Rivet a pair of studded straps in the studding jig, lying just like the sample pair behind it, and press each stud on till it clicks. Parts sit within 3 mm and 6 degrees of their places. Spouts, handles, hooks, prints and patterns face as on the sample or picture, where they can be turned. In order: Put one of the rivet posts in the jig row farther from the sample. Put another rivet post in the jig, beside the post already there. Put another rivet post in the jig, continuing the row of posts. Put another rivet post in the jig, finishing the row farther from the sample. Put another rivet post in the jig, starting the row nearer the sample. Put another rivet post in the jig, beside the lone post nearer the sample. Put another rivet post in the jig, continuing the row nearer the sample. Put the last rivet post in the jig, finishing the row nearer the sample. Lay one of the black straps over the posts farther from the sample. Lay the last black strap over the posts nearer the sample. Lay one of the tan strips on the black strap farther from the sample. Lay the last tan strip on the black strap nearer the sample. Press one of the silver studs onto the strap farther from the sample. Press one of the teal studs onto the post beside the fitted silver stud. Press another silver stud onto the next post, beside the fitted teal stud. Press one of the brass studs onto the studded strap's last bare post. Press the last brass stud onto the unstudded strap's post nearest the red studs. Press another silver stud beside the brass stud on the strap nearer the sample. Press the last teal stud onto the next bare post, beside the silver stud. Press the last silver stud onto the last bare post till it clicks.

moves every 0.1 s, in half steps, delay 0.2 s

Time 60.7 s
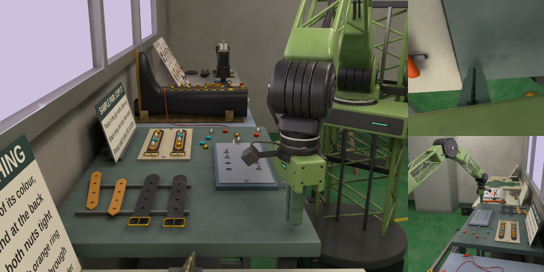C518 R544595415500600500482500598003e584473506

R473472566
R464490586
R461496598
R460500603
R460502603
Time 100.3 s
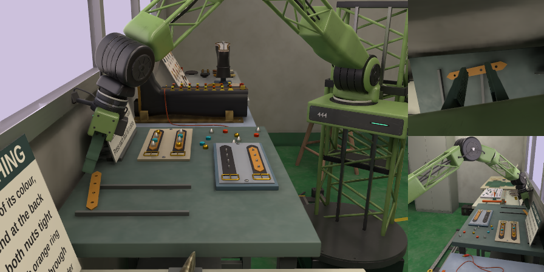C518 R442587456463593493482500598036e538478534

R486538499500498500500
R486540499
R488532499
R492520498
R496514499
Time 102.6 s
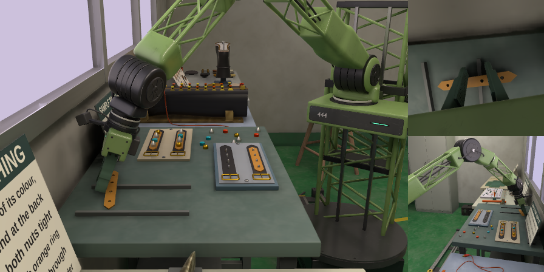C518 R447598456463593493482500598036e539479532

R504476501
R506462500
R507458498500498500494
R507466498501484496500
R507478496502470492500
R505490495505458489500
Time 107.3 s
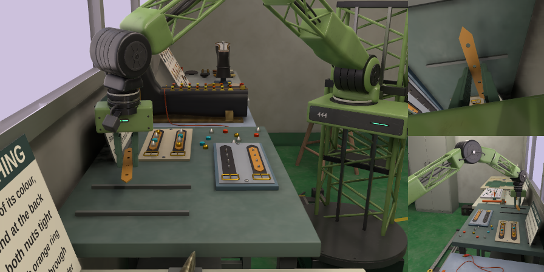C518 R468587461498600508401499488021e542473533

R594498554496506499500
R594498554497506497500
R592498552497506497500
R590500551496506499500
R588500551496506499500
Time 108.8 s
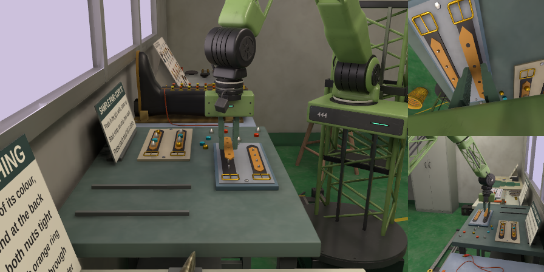C518 R518589489500600500400500499021e567439548

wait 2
R500510500
R500522500
R500528500
R500526500
R500522500
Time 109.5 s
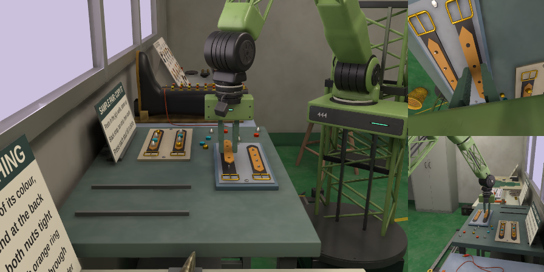C518 R518593489500600500400500499021e566441547

R500518500
R500510500
hold
hold
hold
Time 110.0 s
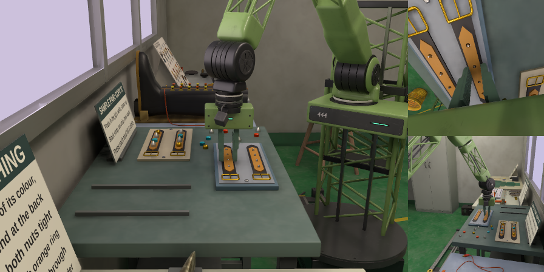C518 R518596489500600500400500499021e564443545

R500500500500500500505
hold
hold
hold
hold
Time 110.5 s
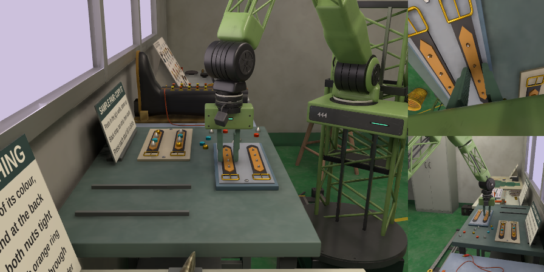C518 R518596489500600500400500499026e564443545

hold
R500488500
R500474502
R501464511
R503464521
R507476547
R511490573
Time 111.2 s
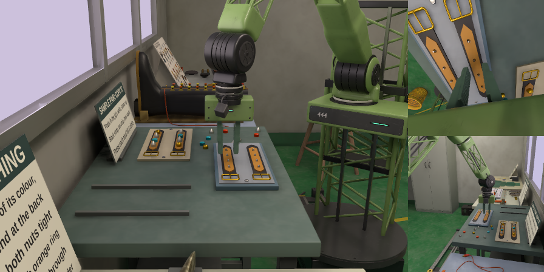C518 R518590492500600500400500499026e566439549

R515500597
R515500607
R515500607
R514502600
R514506584
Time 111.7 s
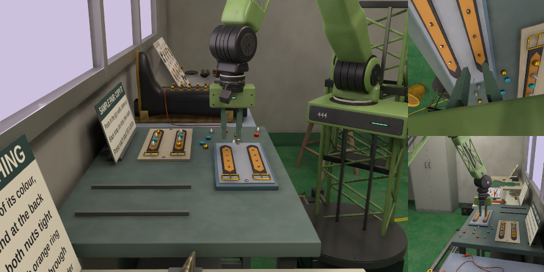C518 R522589519499600500400499499026e567430563

R510506566
R506506543
R504506526
R501506511
hold
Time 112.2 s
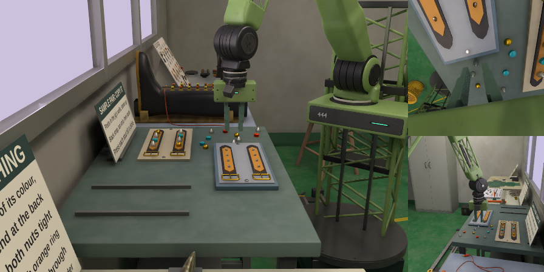C518 R524590532500600500400500499026e566426570

R500500500
hold
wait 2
R500510498
R500522498
R500538498
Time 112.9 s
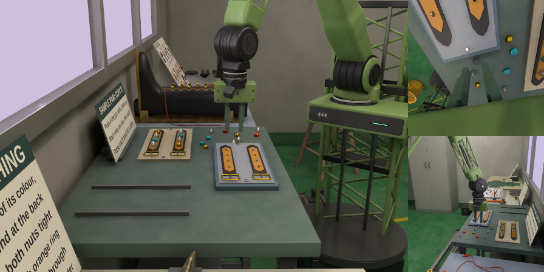C518 R524591532500600500400500499026e565427570

R500542500
R500536500
R500524500
R500512500
hold
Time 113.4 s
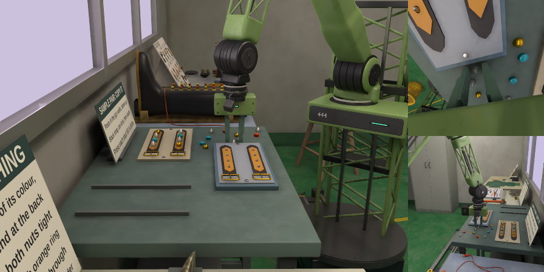C518 R524600532500600500400500499026e560432565

hold
R502500500500500500474
hold
hold
hold
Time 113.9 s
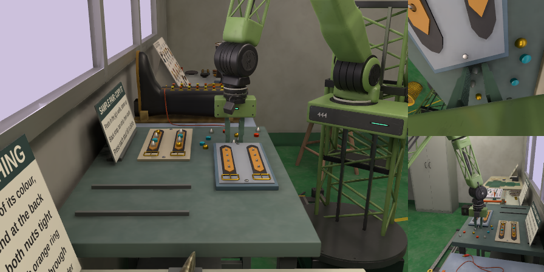C518 R524601532500600500400500499015e560433565

hold
hold
hold
hold
R500488500
R500474498
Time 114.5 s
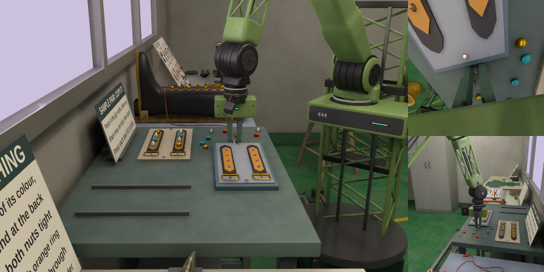C518 R524601532500600500400500499014e560433565

R501452494
R504438483
R516446461
R526466436
R530486419
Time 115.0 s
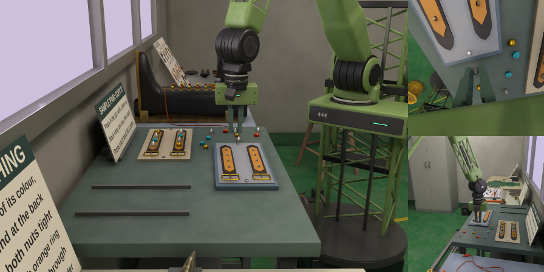C518 R526589528499600500400499499014e568426568

R534496414
R530504423
R523504440
R516502461
R510504476
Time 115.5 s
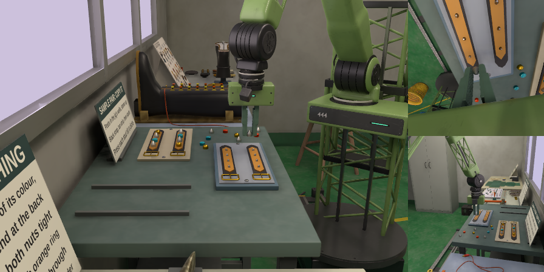C518 R534588507500600501400500499014e575428558

R503504488
R501502496
hold
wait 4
R501508504
R500518508
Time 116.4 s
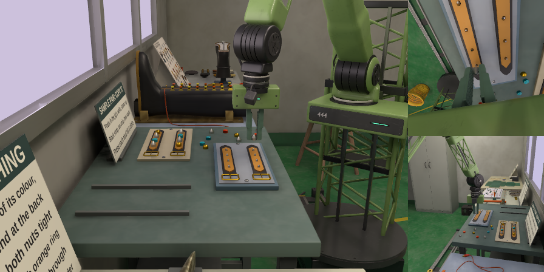C518 R535588505500600500400500499014e576429556

R500526508
R499528504
R500524502
R500518502
R500514500
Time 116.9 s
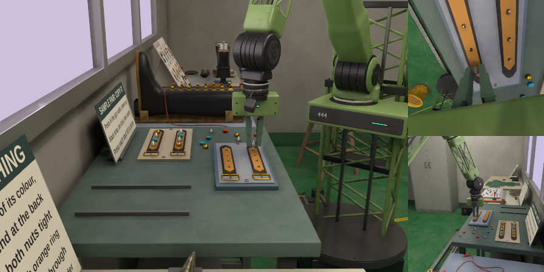C518 R535594506500600500400500499014e573432553

R500514500
R500514500
R500518500
hold
hold
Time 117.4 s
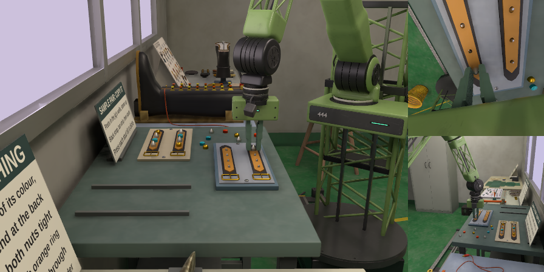C518 R535596506499600500400499499014e572433552

R500512500
R500508500
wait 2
R500502500
R500498500
R500494500
R500492500
R500494500
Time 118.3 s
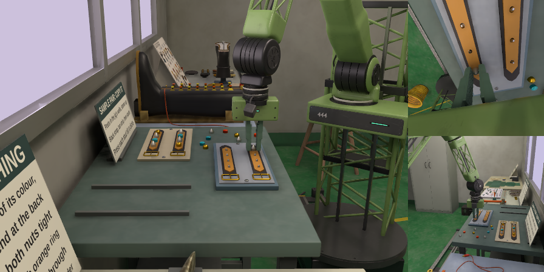C518 R535595506500600500400500499014e572433552

hold
hold
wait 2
R500504500
R500506500500500500510
R500506500500500500508
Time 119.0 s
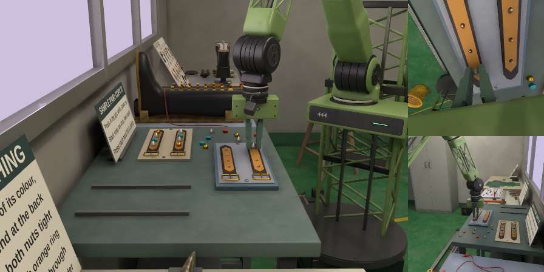C518 R535595506500600500400500499014e572433553

hold
hold
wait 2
R500488500
R500476502500500500504
R495466505
